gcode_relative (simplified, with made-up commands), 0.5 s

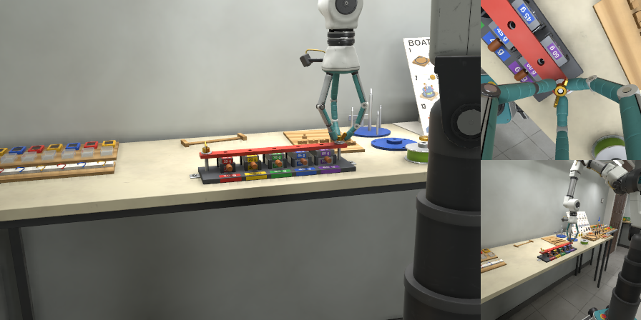R 261 -415 72, 0 0 -100, -55 -84 0, 15, tips 0 -14 199, 12 7 199, -12 9 200. Base. Camera 25 737 342, 37 -89 -27, -92 -38 -3

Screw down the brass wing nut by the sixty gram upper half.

G91 G1 X-5.3 Y-4.7 Z5.2 A0.0 B0.0 C0.0 S46.7
M100 (thumb) 0.0 -16.3 0.1
M100 (index) 14.5 8.7 0.1
M100 (middle) -14.3 6.8 0.2
